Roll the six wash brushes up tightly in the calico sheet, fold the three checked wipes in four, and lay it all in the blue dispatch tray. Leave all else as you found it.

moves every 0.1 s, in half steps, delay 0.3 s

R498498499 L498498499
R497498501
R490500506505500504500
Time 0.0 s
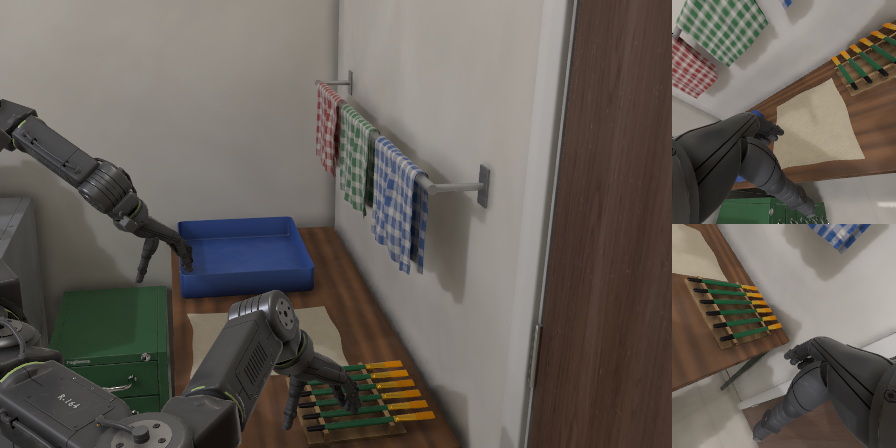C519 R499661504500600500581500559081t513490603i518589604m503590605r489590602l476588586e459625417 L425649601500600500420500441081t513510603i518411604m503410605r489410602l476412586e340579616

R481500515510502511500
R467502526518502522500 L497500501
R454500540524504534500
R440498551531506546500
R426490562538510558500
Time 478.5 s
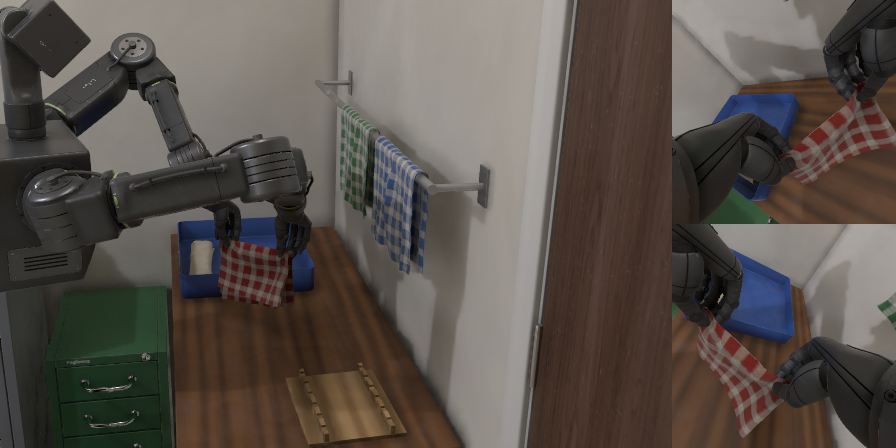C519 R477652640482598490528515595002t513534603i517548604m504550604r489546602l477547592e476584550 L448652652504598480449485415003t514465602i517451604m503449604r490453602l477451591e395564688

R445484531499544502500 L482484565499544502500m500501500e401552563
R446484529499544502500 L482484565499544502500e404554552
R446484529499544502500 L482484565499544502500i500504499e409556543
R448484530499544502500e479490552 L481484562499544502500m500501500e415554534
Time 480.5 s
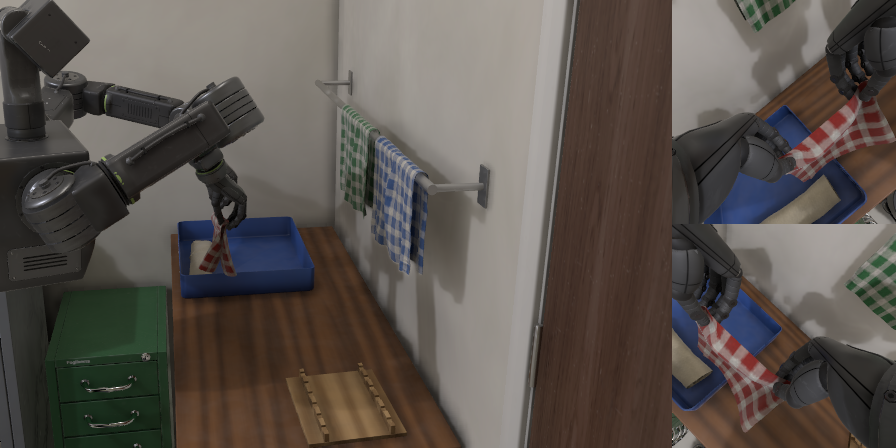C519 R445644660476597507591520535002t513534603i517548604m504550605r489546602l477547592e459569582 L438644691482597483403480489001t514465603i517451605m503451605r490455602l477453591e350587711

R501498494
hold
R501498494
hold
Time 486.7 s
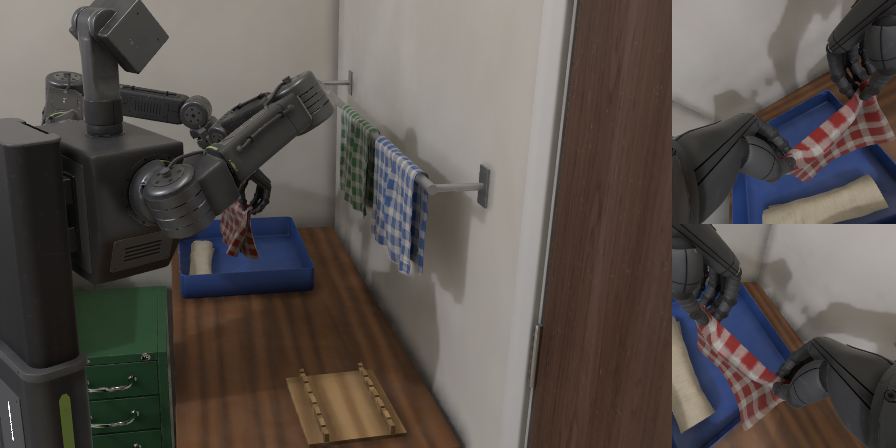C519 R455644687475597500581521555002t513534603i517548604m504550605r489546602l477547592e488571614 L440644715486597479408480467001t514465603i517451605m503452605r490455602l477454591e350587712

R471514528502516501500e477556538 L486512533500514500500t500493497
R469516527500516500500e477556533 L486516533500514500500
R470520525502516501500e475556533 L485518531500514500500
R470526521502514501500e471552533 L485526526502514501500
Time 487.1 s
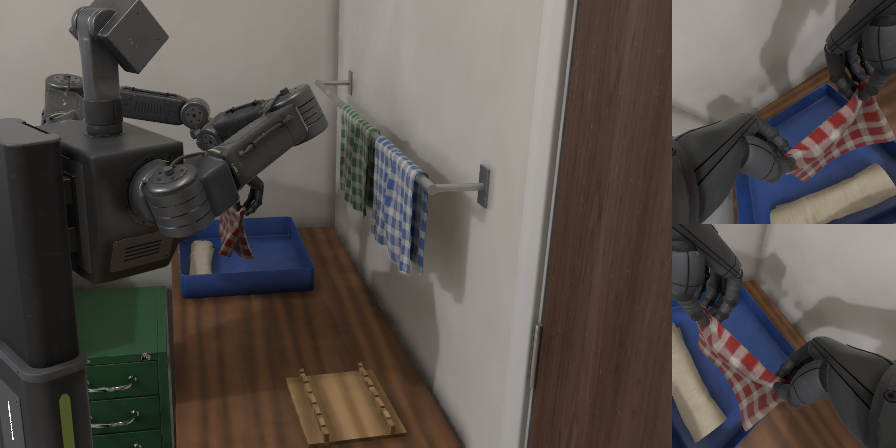C519 R450646692475597502585521549002t513534603i517548604m504550605r489546602l477547592e486577619 L438646721484597480406479474001t514465603i517451605m503452605r490455602l477454591e350588712

R469534518502514501500e469542527 L485532522502514501500t500493498
R471540515500514500500 L484540519502514501500
R472544513500512500500 L485544517499512502500
R477546511499510502500 L489548514501512503500i500507498m500502499r500501500
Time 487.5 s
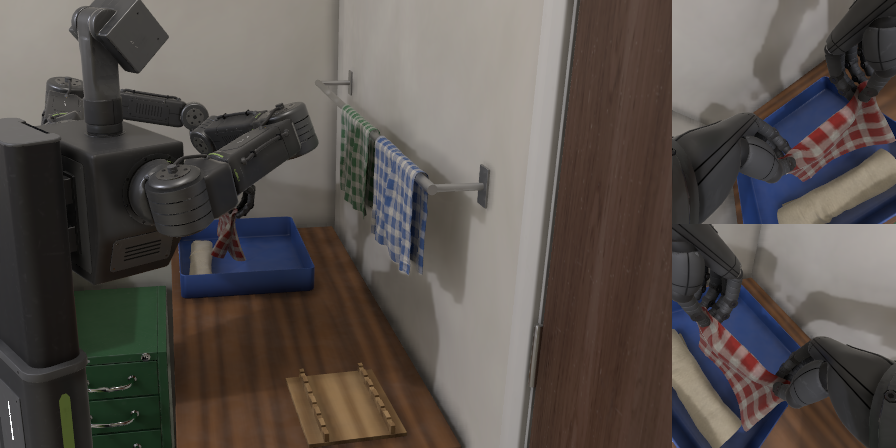C519 R445650696475597505589521542002t513534603i517548604m504550605r489546602l477547592e482586625 L435650726483597482404479482001t514465603i517451605m503452605r490455602l477454591e350590712

R482546509501510503500e480546515 L494546513501510503500
R495544506500508504500e489546510 L502542510501508503500
R506540505500506504500e501552503 L512538508500504504500r500501500l500501500
R518536504500504504500e507548499 L520536505499502506500t500492497
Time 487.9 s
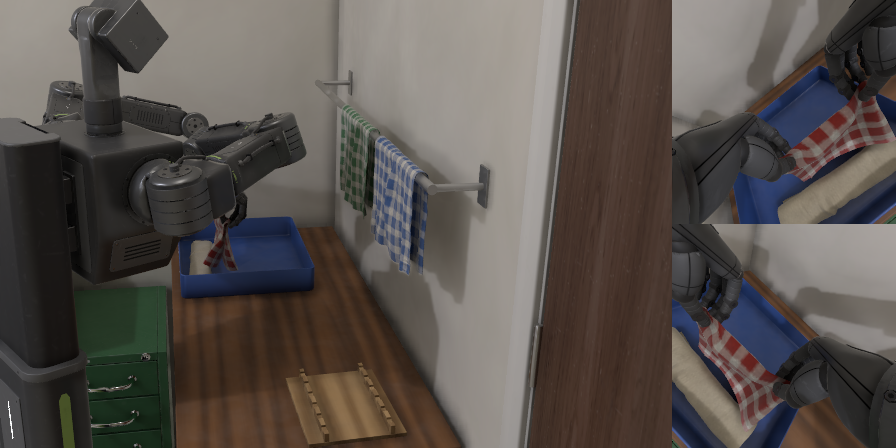C519 R441657699475597506591522535002t513534603i517548604m504550605r489546602l477547592e476592629 L433658730480597483403478489001t514465603i517451605m503452605r490455602l477454591e350593712

R527534504499502506500e512544493 L527534504
R531534504499500506500 L531534504499500506500
R533532505499500506500e517540488 L535530506499500506500
R534532503499500506500e513546491 L536532504499500506500
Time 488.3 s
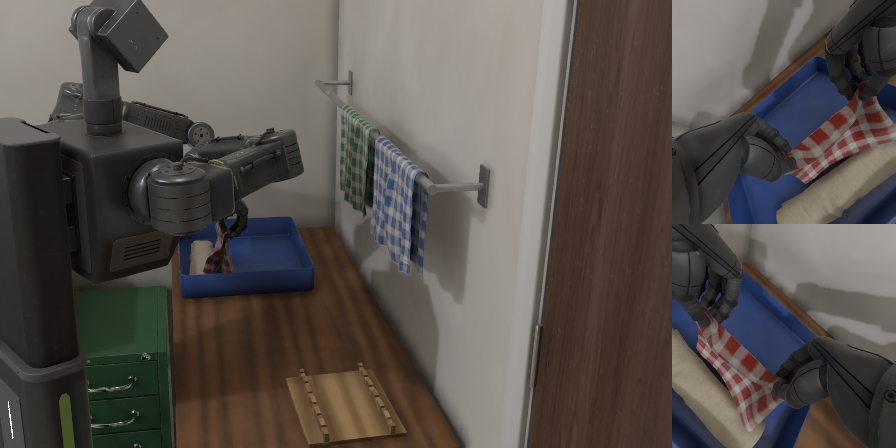C519 R442664701472596506592524532002t513534603i517548604m504550605r489546602l477547592e476599630 L435664731477596483403475492001t514465603i517451605m503452605r489456603l477455591e355594714

R536532504499500506500 L536532504499500506500
R538534505499500506500 L536532504499500506500
R536534504501500507500 L536532504498500508500
R538534505498500508500 L536532504499500506500
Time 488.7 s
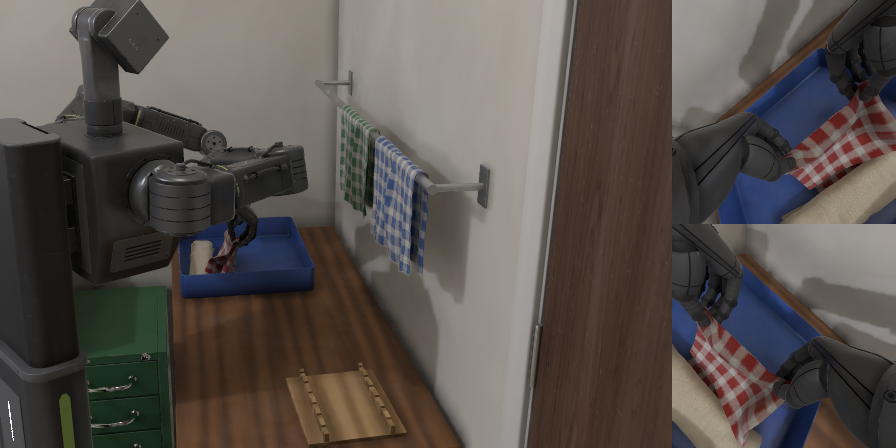C519 R447670702469595505591528532002t513534603i517548604m504550605r489546602l477547592e478606628 L440670733474595482404472492001t514465603i517451605m503452605r489456603l477455591e363595715

R536532504498500508500 L536532504499500506500
R536530504498500508500 L536530504499500506500
R536528504501500507500e504538491 L535528506501500507500
R536526504499500506500 L536526504501500507500
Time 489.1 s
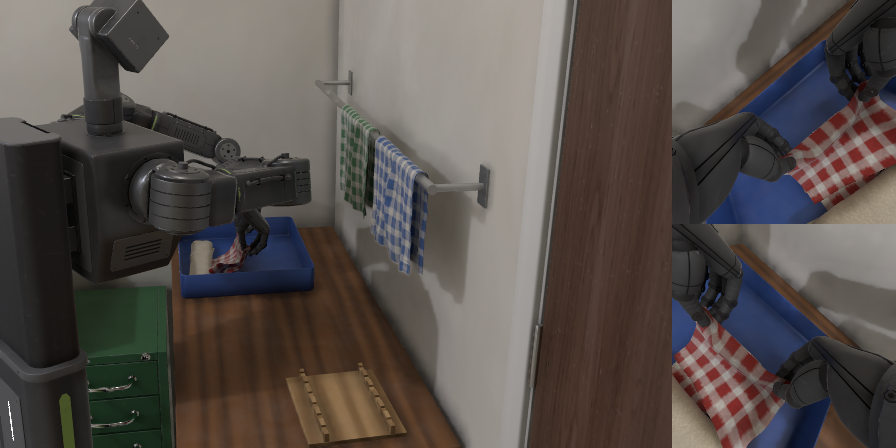C519 R453676703465593505589532532002t513534603i517548604m504550605r489546602l477547592e480611626 L446676734470593481406468492001t514465603i517451605m503452605r489456603l477455591e373598716

R536526504499500506500 L534526503500500509500
R534526503499500506500 L533526505
R533526505498500508500 L533526505499500506500
R533526505499500506500 L533526505499500506500
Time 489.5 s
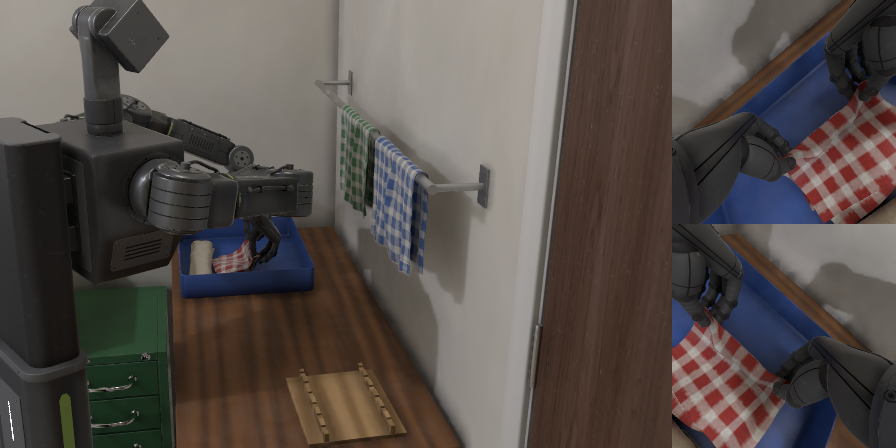C519 R459681704461592504588536531002t513534603i517548604m504550605r489546602l477547592e481616624 L452680735466592480407464492001t514465603i517451605m503452605r489456603l477455591e382601715

R531524504499500506500 L531524504499500506500
R530522501500500504500 L530522503499500506500
R528518502500500504500 L528518502500500504500
R526514501500500504500 L526514501
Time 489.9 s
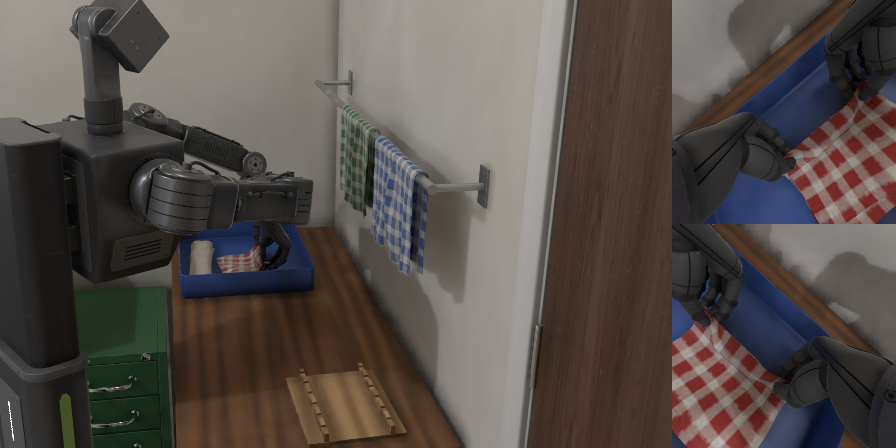C519 R464685706457590503586540531002t513534603i517548604m504550605r489546602l477547592e481619624 L458685736462590480409460493001t514465603i517451605m503452605r489456603l477455591e392606713

R521512501 L521510501501500503500
R515508501 L515508501
R512506499 L510504498
R505502498
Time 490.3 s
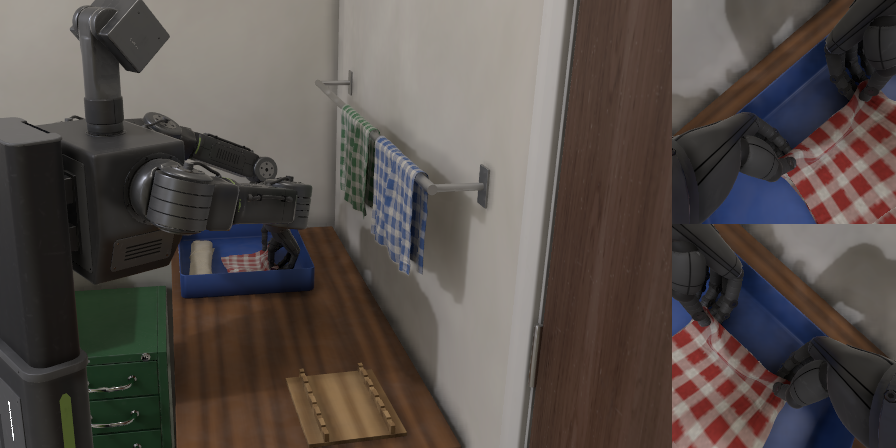C519 R469688706454589502585543531002t513534603i517548604m504550605r489546602l477547592e480622624 L462688737460589479410458493001t514465603i517451605m503452605r489456603l477455591e400610710

hold
L499498497
hold
hold
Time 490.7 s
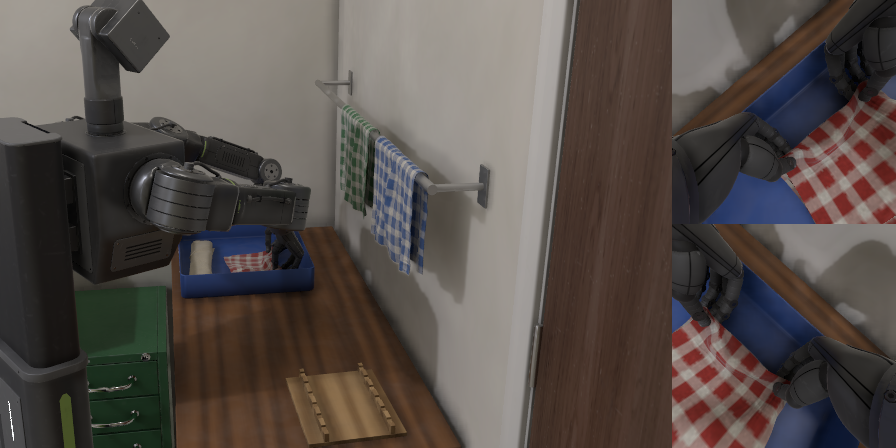C519 R471689707454589502585543531002t513534603i517548604m504550605r489546602l477547592e479622624 L464689738459589479410457493001t514465603i517451605m503452605r489456603l477455591e404613708

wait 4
L498496495
hold
hold
L497498496
hold
hold
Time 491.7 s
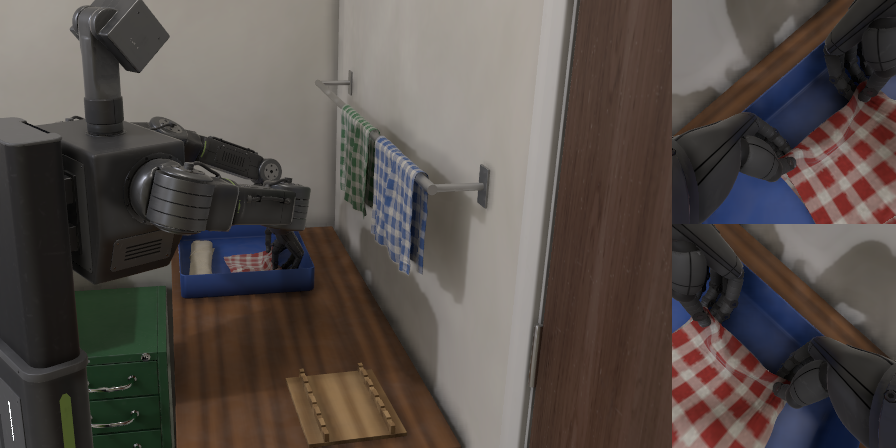C519 R471689707454589502585543531002t513534603i517548604m504550605r489546602l477547592e479622624 L464689738459589479410457493001t514465603i517451605m503452605r489456603l477455591e404612708

R502498496 L500498496
R502498496500502500500 L502498496
R504498497501502498500 L504500497499500497500t499495498i500505498r500499500l500498500
R505500498501502494500 L504500500501500494500t499503500i500501499m500499500r500495500l499494500
R507500499503500488500t501503499i500497500m500499500r500501500l499501500 L506500501502500487500t498507501i500498500m500497501r500493500
R507498499503500484500t500496501i501502500m500502500r500505500l499506500 L507500499503500484500t498508501i500497500l500494500
R507498499505500480500t500491502i501505501m500504501r500508500l500506500 L507498499505500480500t498509501i500495500m500495500r500494500l500494500e477496511
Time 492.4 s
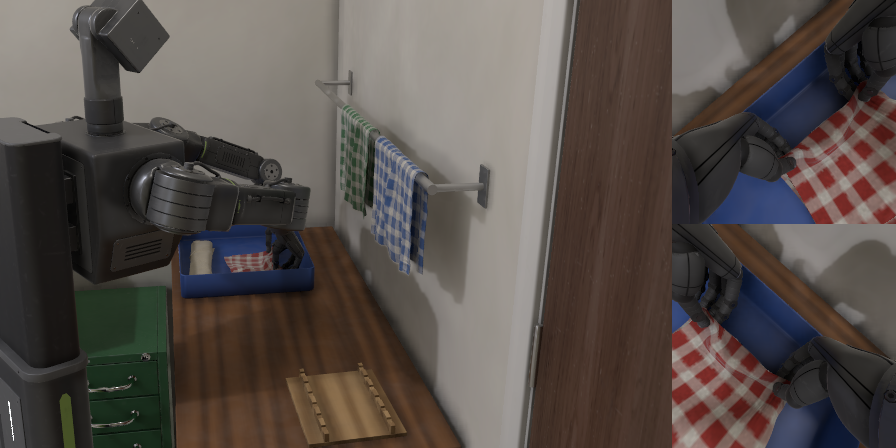C519 R471690707454589503585543530002t513534603i517548604m504550605r489546602l477547592e479622624 L464690738460589479410457493001t514465603i517451605m503452605r489455603l477454591e404613708

R508498497504500478500m500503501r500506500l500506500e496506500 L506498496504500478500t500504500i500497500m500497500r500497500
R508498497505500476500t500492501i500506500m500505500r500506500l500507500 L505496498505500476500t500504500i500496500m500496500r500495500l500495500
R508498497505500476500t500497500i500502500m500502500r500502500l500503500 L505496498505500476500
R507498499507500477500t500495500i500504500m500504500r500504500l500505500e493512501 L507496499505500476500t500504500i500496500m500496500r500496500l500496500
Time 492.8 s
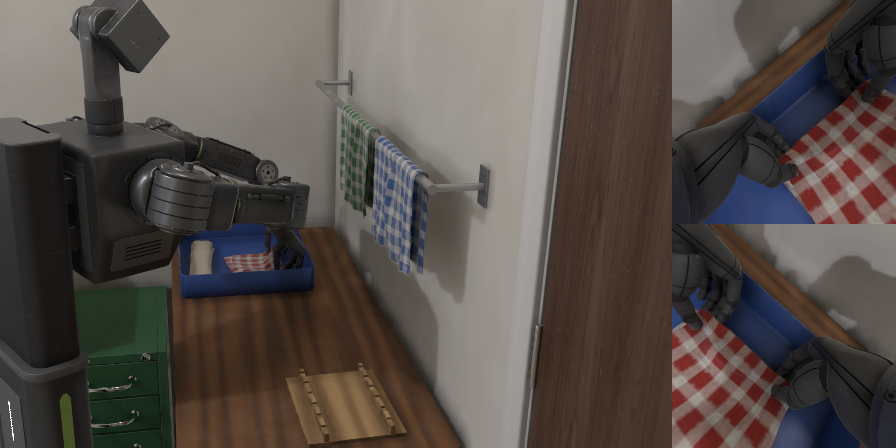C519 R473690707463593504589534531011t513529604i518551605m504552605r489552602l477552592e479622624 L466690738468593481406466493015t512474604i517447605m503447605r489447603l477446591e401613709

R505496498506500478500t500498500i500502500m500502500r500502500l500502500 L505498498504500478500
R505498498506500478500t500496500i500504500m500504500r500504500l500504500e491516500 L506498496504500478500t500504500i500497500m500497500r500497500l500496500
R507496499505500480500i500502500m500502500l500502500 L506496496505500480500i500498500m500498500
R507494499504500482500t500496500i500504500m500504500r500504500l500504500 L505492498504498482500t500503500i500497500m500497500r500497500l500497500
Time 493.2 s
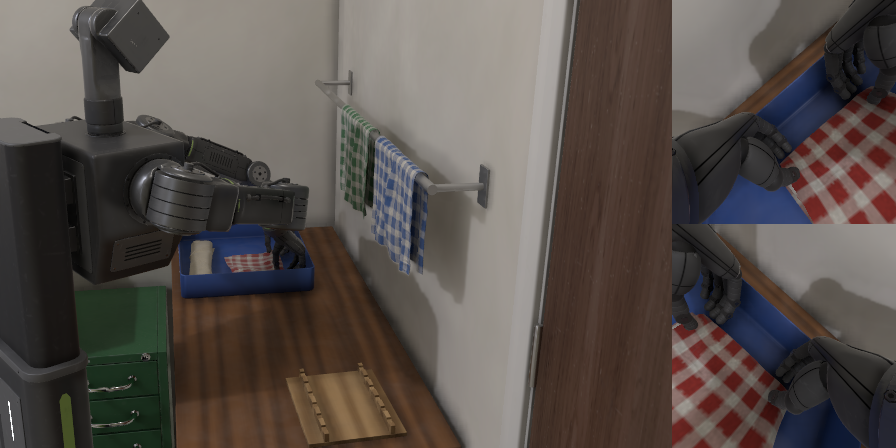C519 R474690708476597507592521532021t513523604i518556605m504556605r489556602l477558592e479623624 L468690739480597483403479492022t512478604i517443605m503443605r489443603l477441591e395612711

R505488498502500486500i500502500m500502500r500502500l500502500 L505486498502500486500t500503500i500497500m500497500r500497500l500498500
R504478497t500497500i500503500m500502500r500502500l500503500 L504478497l500498500
R502470496501500498500m500503500r500502500 L502470496501500498500i500498500m500498500
R500460496500500504500m500502500 L500460496501500503500
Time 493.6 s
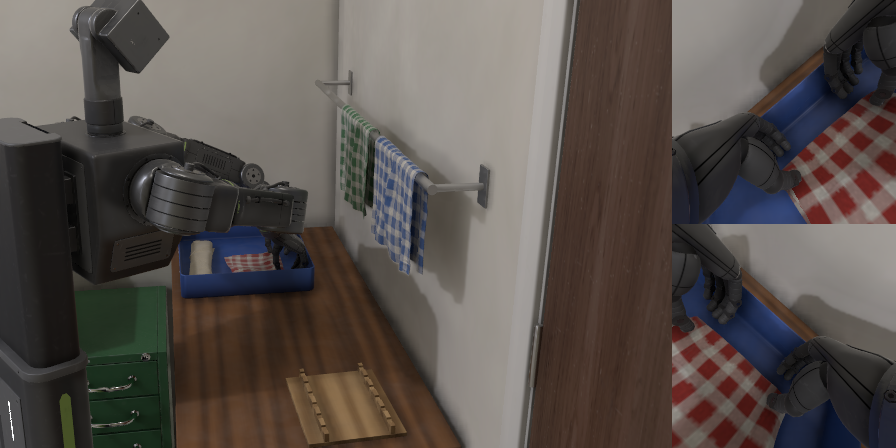C519 R476689708486599510594510532028t513519604i518560605m504560605r489561602l477562592e478624624 L469689739491599486401490491029t512481604i518440605m503440605r489440603l477438591e391613713

R495452491499500506500t500498500i500501500m500502500r500502500l500501500 L494452495499500506500t500502500i500499500r500498499l500498500e500462504
R487442485498500508500i500501500l500501500 L485442490498500508500e492454507
R478438481498500508500t500498500i500502500m500502500l500502500 L476436486498500508500i500499500m500499500r500498500l500498500e476452508
R472432475498500508500m500501500e527456495 L468432483498500508500e467454509
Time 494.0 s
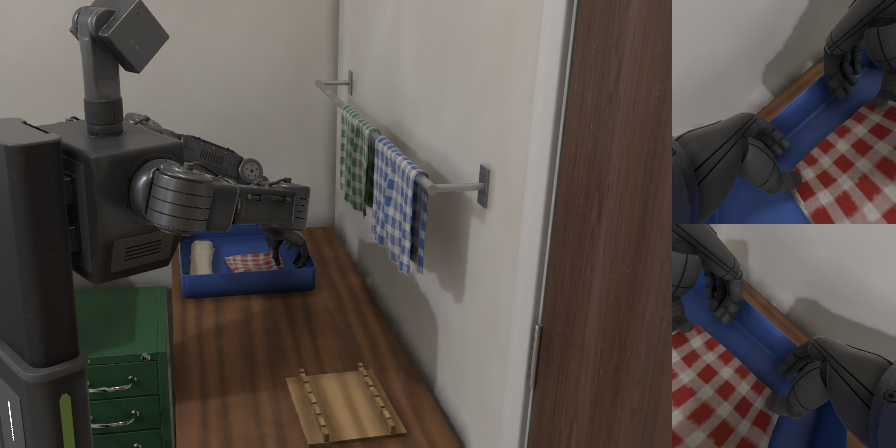C519 R476685708487599510594509532033t513517604i518562605m504562605r489563602l477564592e480623624 L470685739493599486401492491033t512483604i518438605m503438605r489438603l477436591e389611713

R466430470t500498500i500502500m500501500r500502500l500502500e525436499 L465430481499500506500t501502500i500498500m500498500r500499500l500499500e461454508
R464428469497500505500e520418501 L461428479499500506500r500499500
R463430467497500505500t500498500m500502500l500502500e515414501 L461428479499500506500t500502500i500498500m500498500r500498500l500498500
R466434468497500505500i500501500l500501500e512420499 L463432480497500505500
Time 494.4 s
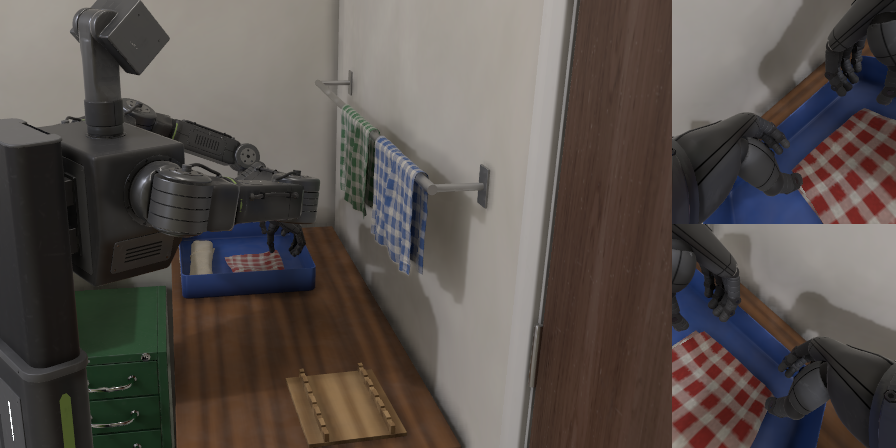C519 R473675705483598509594513532037t512515604i518564605m504564605r489564602l477566592e484618622 L466675737489598485401487492036t512485604i518437605m503437605r489436602l477434591e385603715

R469442472497500505500 L468440483497500505500l500499500
R477456478e504450497 L476454486e481486502
R485468484498500504500e501464498 L483468490e485488499
Re500476500 L490482493e494494499
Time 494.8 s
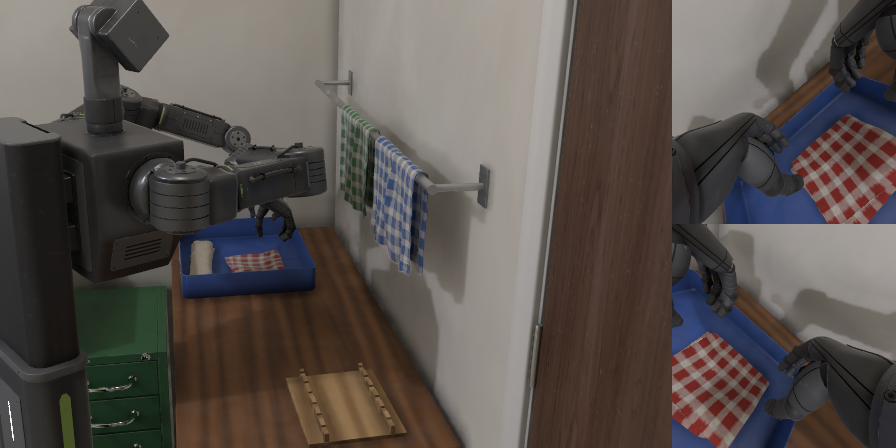C519 R467664701481598509593515532040t512513604i518565605m504566605r489565602l477568592e488605622 L459664734486598485402485492040t513487604i518435605m503435605r489434602l477432592e377595716

R496490494 Le500498500
hold
R499498497
hold
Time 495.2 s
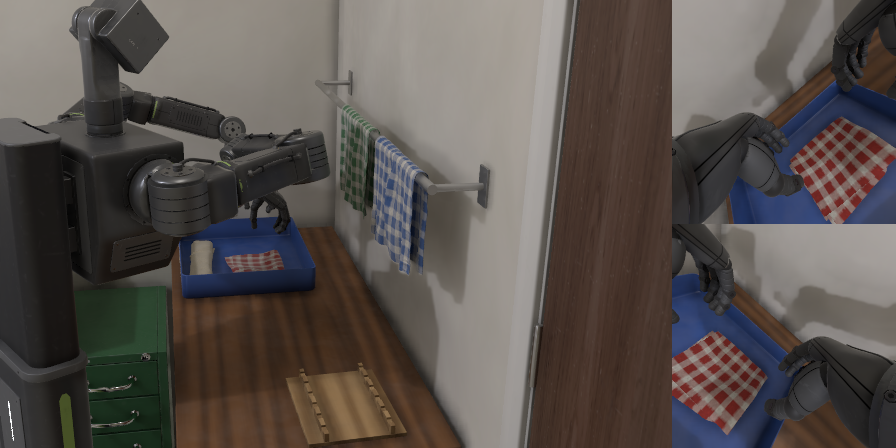C519 R464659698479598508593517532040t512513604i518565605m504566605r489565602l477568592e488598622 L457659733485597484402483492040t513487604i518435605m503434605r489434602l477432592e373592715

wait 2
B499500499
B493503490
B482507474
B470513456
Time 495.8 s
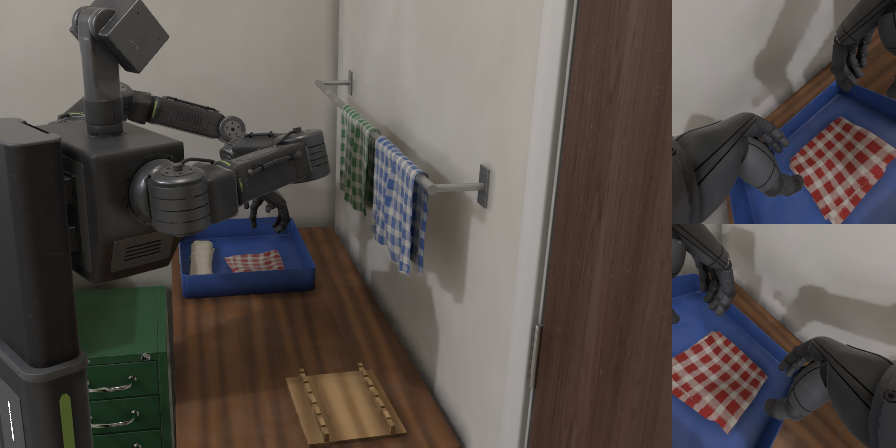C519 R464659698479597508593518532040t512513604i518565605m504566605r489565602l477568592e488597622 L457659733485597484402483492040t513487604i518435605m503434605r489434602l477432592e373592715

B460517443
B455520436
B454520435
B458518441
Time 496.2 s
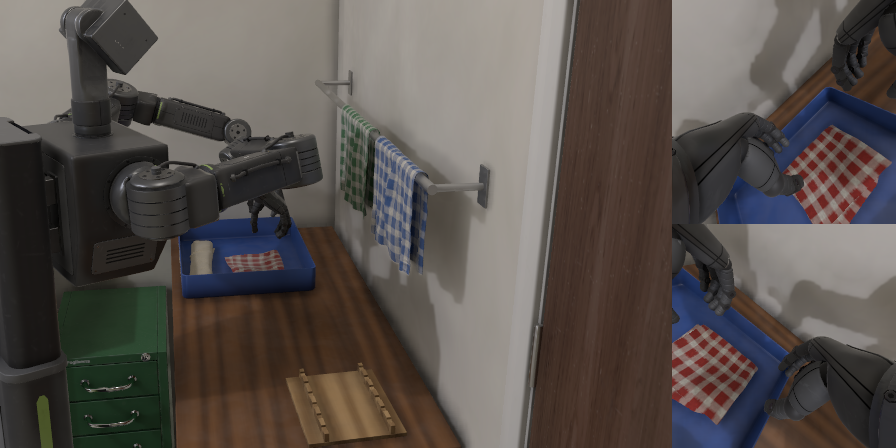C519 R465659689480597509596518523040t512513604i518565605m504566605r489565602l477568592e483597613 L461659724483597485401483501040t512487604i518435605m503434605r489434602l477432592e374592714

B466514452
B478509468
B491504485
hold
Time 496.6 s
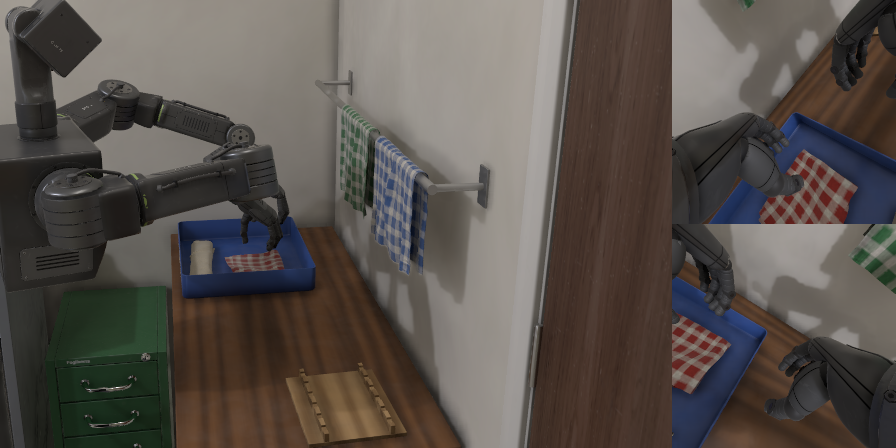C519 R462658668482598513598517506040t512513604i518565605m504566605r489565602l477568592e467597591 L464658704481598489403483518040t512487604i518435605m503434605r489434602l477432592e379592710

hold
hold
hold
hold
